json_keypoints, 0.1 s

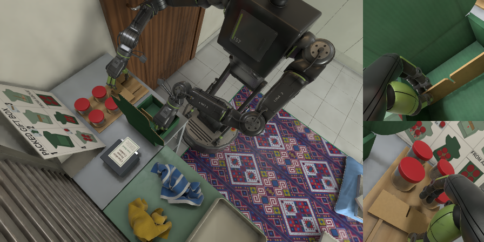R 524 -373 88, 5 0 -100, 100 8 5, 61, tips 15 9 125, 23 85 126, 6 85 126, -10 40 67, -21 39 60. L 521 -79 65, 6 1 -100, -99 -9 -6, 0, tips 15 -40 124, 24 -53 125, 7 -53 125, -10 -42 56, -22 -42 51. Base. Camera 732 170 872, -34 -22 -91, -71 69 10
{"right": {"points": [517.2, -373.6, 207.9, 483.5, -376.5, 85.9, 563.6, -370.1, 90.2], "thumb": [14.7, 9.3, 124.6], "index": [23.2, 84.6, 125.7], "middle": [6.0, 85.2, 125.6], "ring": [-9.9, 40.1, 66.5], "little": [-21.0, 39.1, 59.8]}, "left": {"points": [514.1, -80.5, 184.9, 511.5, -80.1, 64.5, 531.4, -78.4, 65.8], "thumb": [15.4, -39.8, 124.3], "index": [24.0, -52.9, 125.1], "middle": [7.1, -52.6, 125.4], "ring": [-10.4, -42.3, 56.0], "little": [-22.0, -42.0, 51.0]}, "base": [0.0, 0.0, 0.000]}

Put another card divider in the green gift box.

{"right": {"points": [531.4, -374.6, 180.1, 495.6, -377.5, 58.7, 576.0, -371.2, 61.7], "thumb": [14.8, 9.0, 124.6], "index": [23.2, 84.4, 125.7], "middle": [6.0, 85.3, 125.7], "ring": [-9.9, 40.1, 66.6], "little": [-21.5, 39.1, 60.2]}, "left": {"points": [514.3, -80.2, 184.9, 511.6, -79.8, 64.6, 531.5, -78.1, 65.8], "thumb": [17.0, -56.7, 117.8], "index": [21.6, -45.3, 122.3], "middle": [5.7, -43.1, 120.5], "ring": [-10.6, -42.6, 55.9], "little": [-21.3, -41.2, 51.6]}, "base": [0.1, 0.0, 0.000]}
